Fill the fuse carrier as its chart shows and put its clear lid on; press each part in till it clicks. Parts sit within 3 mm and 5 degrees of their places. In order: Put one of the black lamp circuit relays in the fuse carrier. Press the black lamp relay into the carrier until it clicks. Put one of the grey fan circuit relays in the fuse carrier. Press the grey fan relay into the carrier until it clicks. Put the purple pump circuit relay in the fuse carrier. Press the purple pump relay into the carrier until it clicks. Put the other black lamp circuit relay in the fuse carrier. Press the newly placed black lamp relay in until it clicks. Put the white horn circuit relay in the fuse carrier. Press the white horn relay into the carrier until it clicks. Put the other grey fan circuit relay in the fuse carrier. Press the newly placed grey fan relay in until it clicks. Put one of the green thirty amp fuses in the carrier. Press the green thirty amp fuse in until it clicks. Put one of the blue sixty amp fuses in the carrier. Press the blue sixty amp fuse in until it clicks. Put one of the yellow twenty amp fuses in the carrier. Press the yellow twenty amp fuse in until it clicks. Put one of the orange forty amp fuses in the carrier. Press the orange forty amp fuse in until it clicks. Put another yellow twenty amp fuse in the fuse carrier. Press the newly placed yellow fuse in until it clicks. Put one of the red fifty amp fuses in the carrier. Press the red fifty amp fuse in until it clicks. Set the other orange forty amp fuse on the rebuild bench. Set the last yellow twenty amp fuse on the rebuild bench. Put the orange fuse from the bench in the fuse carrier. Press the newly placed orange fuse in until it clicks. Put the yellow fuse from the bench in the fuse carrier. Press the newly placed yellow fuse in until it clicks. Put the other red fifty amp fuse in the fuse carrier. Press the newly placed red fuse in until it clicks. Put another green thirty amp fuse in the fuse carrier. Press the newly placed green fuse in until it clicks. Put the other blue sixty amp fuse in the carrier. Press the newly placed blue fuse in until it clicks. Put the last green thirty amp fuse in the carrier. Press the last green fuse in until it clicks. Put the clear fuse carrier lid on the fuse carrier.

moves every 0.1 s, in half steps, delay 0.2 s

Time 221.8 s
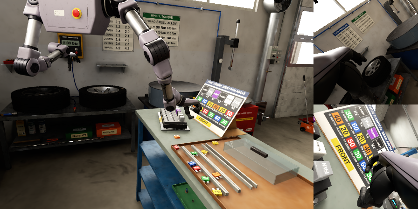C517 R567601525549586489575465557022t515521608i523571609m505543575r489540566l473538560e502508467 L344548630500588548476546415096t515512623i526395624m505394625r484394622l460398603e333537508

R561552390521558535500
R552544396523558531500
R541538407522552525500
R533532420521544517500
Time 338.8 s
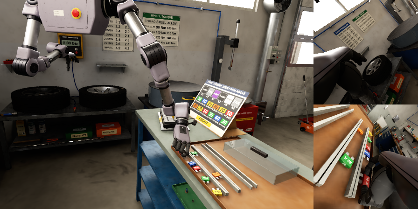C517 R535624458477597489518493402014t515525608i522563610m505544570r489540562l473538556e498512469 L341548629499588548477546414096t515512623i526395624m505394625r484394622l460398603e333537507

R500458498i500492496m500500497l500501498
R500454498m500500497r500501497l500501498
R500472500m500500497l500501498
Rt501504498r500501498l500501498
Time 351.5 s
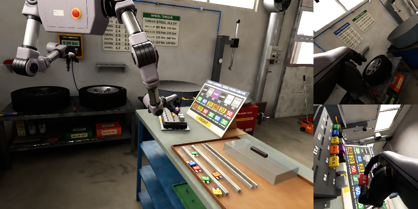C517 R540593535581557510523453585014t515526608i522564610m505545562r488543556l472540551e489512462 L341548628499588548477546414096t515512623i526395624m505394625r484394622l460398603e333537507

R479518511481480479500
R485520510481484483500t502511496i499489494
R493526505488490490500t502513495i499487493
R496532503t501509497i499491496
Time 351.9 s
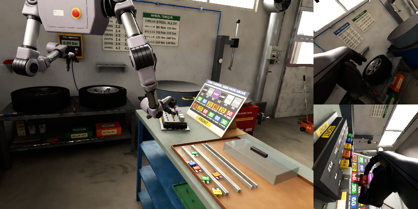C517 R536596538588545516502463593014t516526608i522564610m505545562r488543556l472540551e487515464 L341548629499588548477546414096t515512623i526395624m505394625r484394622l460398603e333537507

R498532500
R500526502
R502514500t502509497
R500506500
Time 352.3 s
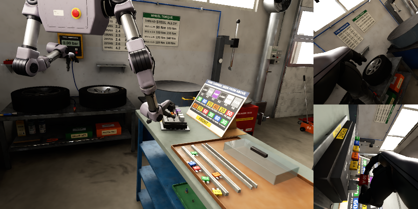C517 R535602539589543517498466594014t515526608i522565610m505545562r488543556l472540551e485519468 L341548629499588548477546414096t515512623i526395624m505394625r484394622l460398603e333537507

hold
R500500500
R500500500
R500506500
R500514498
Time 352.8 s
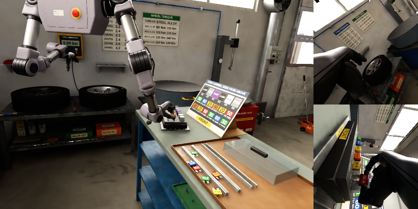C517 R535603539589543517498466594014t516526608i522564610m505545562r488543556l472540551e484520469 L341548629499588548477546414096t515512623i526395624m505394625r484394622l460398603e333537507

R500514500
R500512500
R500512500
R498512500
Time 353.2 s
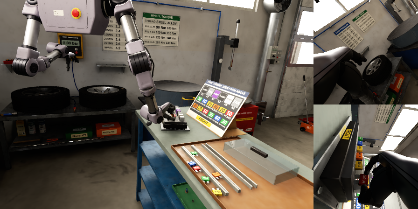C517 R535606539589543517498467594014t516526608i522565610m505545562r488543556l472540551e484521470 L341548629499588548477546414096t515512623i526395624m505394625r484394622l460398603e333537507

R498514498t502510497i499490495
R498514498t502512496i499488494
R500508498t503514495i499486493
R500504500t504516494i499484492
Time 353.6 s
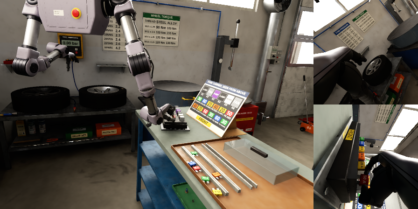C517 R535607539589543517498466594014t515526608i522565610m505545562r488543556l472540551e483523472 L342548629499588548477546414096t515512623i526395624m505394625r484394622l460398603e333537507

Rt504518493i499483490
R502504500t504520492i499481489
hold
hold
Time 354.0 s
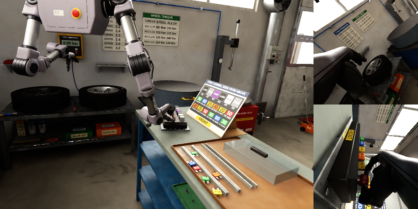C517 R535607539589543517498466594014t515526608i522565609m505545562r488543556l472540551e483523472 L342548628499588548477546414096t515512623i526395624m505394625r484394622l460398603e333537507

Rt502510497i499490496
Rt500499500i500499500
Ri500501500
Rt500499500
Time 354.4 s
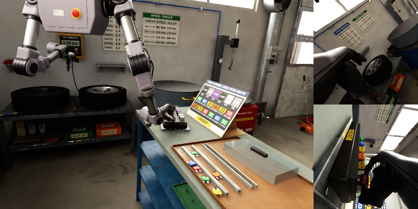C517 R535607539589543517498466594014t515526608i522565609m505545562r488543556l472540551e483523472 L342548628499588548477546414096t515512623i526395624m505394625r484394622l460398603e333537507

Rt500499500i500501500
Rt500498500i500501500
R500502502t500494501i500506500m500500501r500500501
Rt501493500i501509501m500499505r500498505l500499504
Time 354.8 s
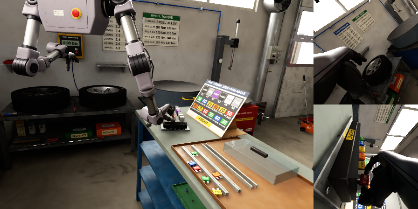C517 R535608539589543517498466594016t515524608i523566609m505545562r488543556l472540551e483523472 L342548628499588548477546414096t515512623i526395624m505394625r484394622l460398603e333537507

Rt501496500i501509501m500499508r500497506
Rt501500500i501508502m500499509r500498507l500499504
R503496504t500502500m500500506r500499505l500499504
R503484504i501506502m500500504r500500504l500499504
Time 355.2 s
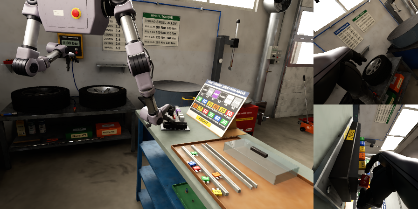C517 R534608538589543517498466594025t515518608i523571609m505543568r489540561l473539554e483523472 L341548628499588548477546414096t515512623i526395624m505394625r484394622l460398603e333537507

R503478504
R502478502i500500501l500499502
R503484492t500501500i500496499m500500501
R506492475
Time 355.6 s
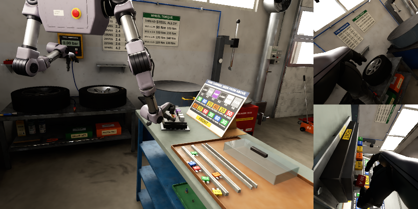C517 R535605539589543517498466594026t515520608i524577610m505543574r489540565l473538559e484521470 L341548629499588548477546414096t515512623i526395624m505394625r484394622l460398603e333537507

R507498467i500497499
R506502471
R504506483
R501512492
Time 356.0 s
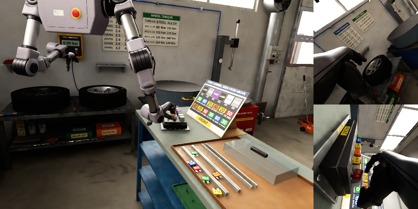C517 R536603534589543517499466594023t515520608i523573610m505543574r489540566l473537559e485518467 L341548628499588548477546414096t515512623i526395624m505394625r484394622l460398603e333537507

R500514498
R498514500
R496516501
R494518501
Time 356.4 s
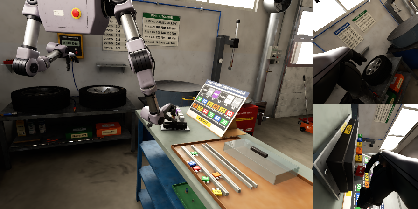C517 R536605533589543517498466594023t515521608i523573609m505543574r489540566l473537559e485519468 L342548629499588548477546414096t515512623i526395624m505394625r484394622l460398603e333537507

R494518501
R494520501i500497500
R493520497i500495500
R495514491
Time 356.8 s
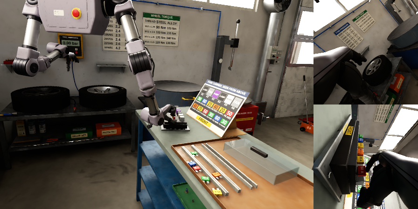C517 R536607534589542518498465594025t515521608i524576610m505543574r489540566l473537559e484521470 L342548629499588548477546414096t515512623i526395624m505394625r484394622l460398603e333537507

Ri499494500
R495512493
Ri499492499
hold
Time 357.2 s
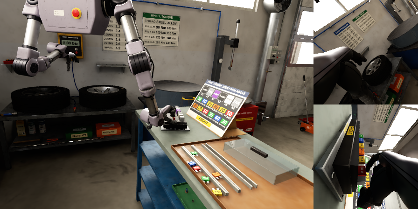C517 R536608533589542518499464593024t515521608i524576610m505543574r489540566l473537559e483522470 L342548629499588548478546414096t515512623i526395624m505394625r484394622l460398603e333537507

R495512495i499492499
Ri499492499
Ri499492499
R497502492i499492499
R501482490
R505462491i499492498
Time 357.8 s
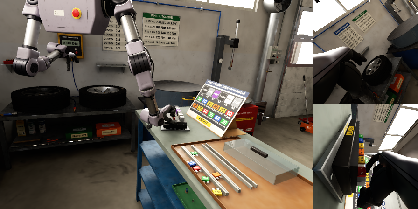C517 R536607534589543518499464593023t515521608i523574610m505543574r489540566l473537559e484522471 L342548629499588548477546414096t515512623i526395624m505394625r484394622l460398603e333537507

R503444495i500497498
R503452495502504502500i500504500
R503474481507514509500i501506501
R508494471512526516500
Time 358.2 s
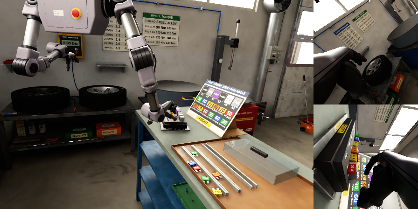C517 R536599532589543517499466594019t515521608i523566608m505543574r489540566l473537559e486516465 L342548629499588548477546414096t515512623i526395624m505394625r484394622l460398603e333537507

R515502463517534522500
R519510463520538523500
R525516462520540523500i500501500
R524516468517536522500
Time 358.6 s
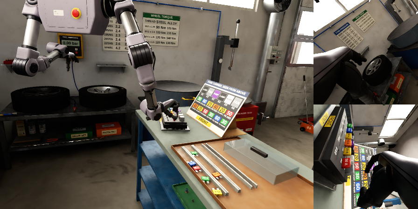C517 R539598526584554505521459589022t515521608i523572609m505543574r489540566l473537559e485513461 L341548629499588548477546414096t515512623i526395624m505394625r484394622l460398603e333537507

R524516472515532520500
R517512481510524515500
hold
hold
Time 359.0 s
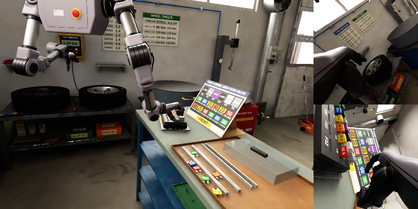C517 R543602519575566492548454575023t515520608i523573609m505543574r489540566l473537559e484514461 L341548628499588548477546414096t515512623i526395624m505394625r484394622l460398603e333537507

hold
hold
B500498496
B501491487
R502500498 B502482472
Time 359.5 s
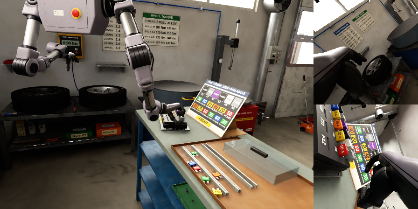C517 R544602518573567491551455573023t515520608i523573609m505543574r489540566l473537559e484514462 L341548629499588548477546414096t515512623i526395624m505394625r484394622l460398603e333537507

B503472457
B503463445
B504456434
B504452428
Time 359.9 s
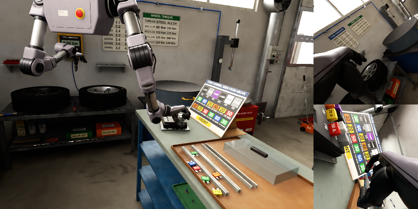C517 R551603505572567484557455568023t515520608i523573609m505543574r489540566l473537559e486514456 L360548633503588548470546417096t515512623i526395624m505394625r484394622l460398603e339537511

B504450423
B503448421
B503450425
B503455432
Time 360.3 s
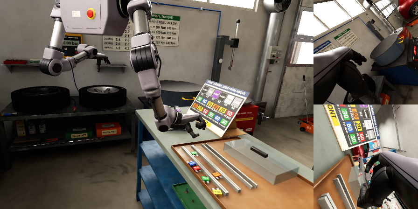C517 R565602471568567470570454555023t515520608i523573609m505543574r489540566l473537559e491514437 L405548636513588546453546425096t515512623i526395624m505394625r484394622l460398603e358537522

B503461440
B503468451
B502477465
B501487480
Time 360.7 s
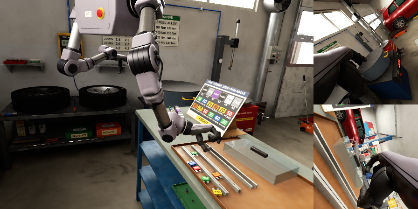C517 R572602439561567458579454541023t515520608i523573609m505543574r489540566l473537559e492514418 L445548631521588543440546435096t515512623i526395624m505394625r484394622l460398603e379537527

hold
hold
hold
hold
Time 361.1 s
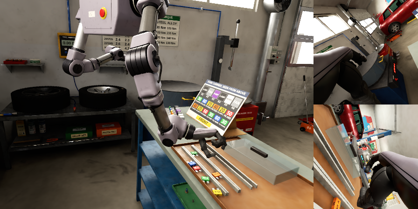C517 R572602430558567455581455537023t515520608i523573609m505543574r489540566l473537559e492514412 L455548628523588542437546438096t515512623i526395624m505394625r484394622l460398603e386537528

hold
hold
R499504496510514501500t500498500i500501500
R499506490521528503500i500502500
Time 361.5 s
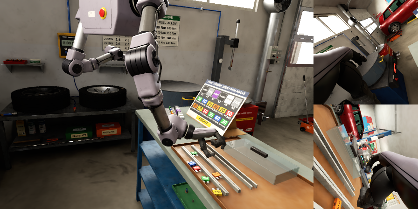C517 R572602430558567455581455537023t515520608i523573609m505543574r489540566l473537559e491514412 L454548628523588542437546438096t515512623i526395624m505394625r484394622l460398603e385537528

R496510488529538504500
R496512484533546503500
R497514482537552503500
R495516482539556504500
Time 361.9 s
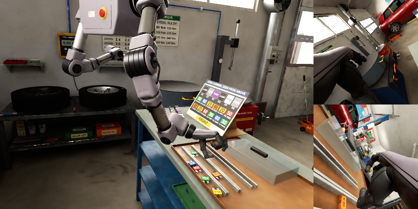C517 R571604428548575455587452513026t515519608i523574609m505543574r489540566l473537559e490515413 L455548628524588542437546438096t515512623i526395624m505394625r484394622l460398603e385537528

R495516480539558504500
R493518481539560504500
R493518483539560504500
R493518483537558505500
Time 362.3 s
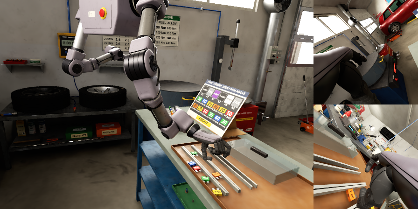C517 R569608424529588463584458465026t515519608i523575609m505543574r489540566l473537559e490518416 L455548628524588542437546438096t515512623i526395624m505394625r484394622l460398603e385537528

R491520483535560505500
R491520483533562507500
R492520485532560510500
R492516487527554508500
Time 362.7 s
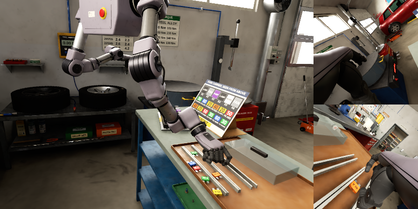C517 R567613421513597479561476425026t515519608i523575609m505543574r489540566l473537559e494518416 L455548628524588542437546438096t515512623i526395624m505394625r484394622l460398603e385537528

R492514489523548509500
R493512493517540508500
R497506494509524505500
R498502498
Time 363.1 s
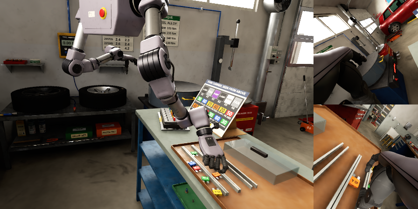C517 R565616419503600495531494405026t515519608i523575609m505543574r489540566l473537559e501517415 L455548628524588542437546438096t515512623i526395624m505394625r484394622l460398603e385537528

R500500500500502502500
hold
hold
hold
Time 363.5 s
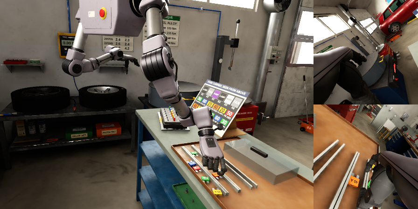C517 R564617419501600498523497403026t515519608i523575609m505543574r489540566l473537559e504516414 L455548628523588542437546438096t515512623i526395624m505394625r484394622l460398603e385537528

hold
R504512497
R510524497500502500500
R512530496
R512526498
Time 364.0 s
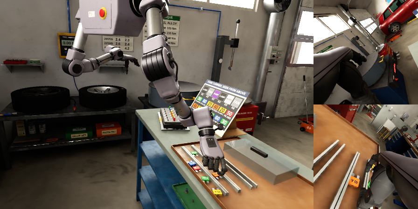C517 R565618419501600497523497403026t515519608i523575609m505543574r489540566l473537559e504517415 L455548628524588542437546438096t515512623i526395624m505394625r484394622l460398603e385537528

R508522497
R504518497
R502514500
R500510500
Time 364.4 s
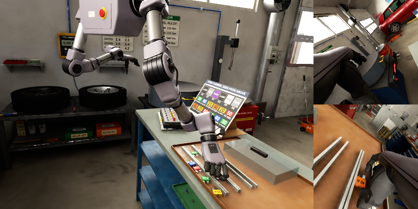C517 R567623419501600498523497403026t515519608i523575609m505543574r489540566l473537559e505521420 L455548628523588542437546438096t515512623i526395624m505394625r484394622l460398603e385537528

hold
hold
Rt500502501i500499500
Rt500506501i499495500
hold
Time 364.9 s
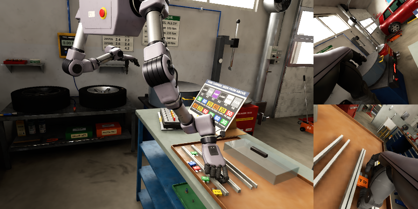C517 R567625418501600498523498403026t515519608i523575609m505543574r489540566l473537559e505522421 L455548628524588542437546438096t515512623i526395624m505394625r484394622l460398603e385537528

Ri500495500
Ri500495500
Rt501503500i500495500
Rt501503500i500495500
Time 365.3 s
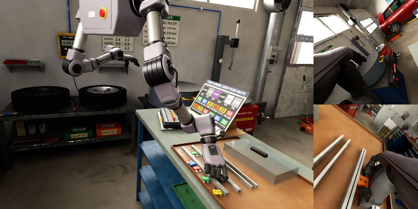C517 R567625419501600498523498403020t515521608i523569609m505543574r489540566l473537559e505522421 L455548628524588542437546438096t515512623i526395624m505394625r484394622l460398603e385537528

Rt501500500i500499500
Rt501503500i500498499m500500498r500500499l500500499
Rt501506499i500496498m500500497r500500497l500500497
Ri500495497m500500497
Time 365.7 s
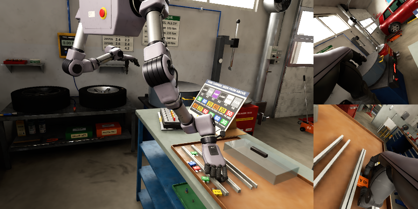C517 R567625419501600498523498403018t515522608i523566610m505543574r489540566l473537559e505522421 L455548628524588542437546438096t515512623i526395624m505394625r484394622l460398603e385537528

Rt501507499i500493498m500500497r500500497
Rm500500497r500500497l500500498
R500498498m500500497l500500498
R498494498m500500497r500500497l500500498
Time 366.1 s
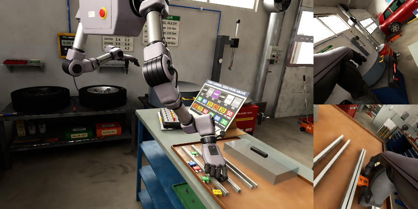C517 R567625419501600498523497403015t515524608i522564608m505543570r489540562l473537557e505522421 L455548628524588542437546438096t515512623i526395624m505394625r484394622l460398603e385537528

R499484496t501505499m500500497r500501497l500500498
R500472498t501506499i499492497m500500497l500501498
R502458500
R500454500t501506498m500500497r500501498l500501498
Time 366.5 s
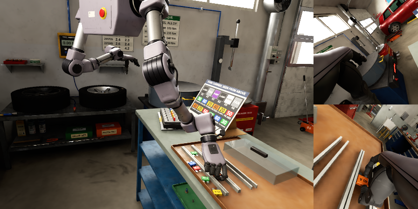C517 R567623418501600497522497403014t515525608i523565610m505544567r488541558l473537554e505521420 L455548628523588542437546438096t515512623i526395624m505394625r484394622l460398603e385537528

R500468500
hold
Rm500501499r500501499l500501499
R500500500
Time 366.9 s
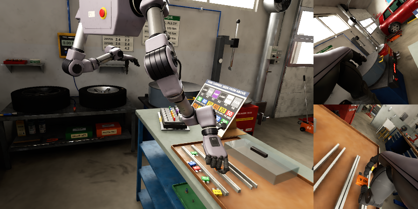C517 R567615418501600497522497403014t515526608i522565610m505544563r488542556l473538552e507515414 L455548628524588542437546438096t515512623i526395624m505394625r484394622l460398603e385537528

R500498502502498500500
R504492516502490502500
R507486531503478504500
R511482545501470506500
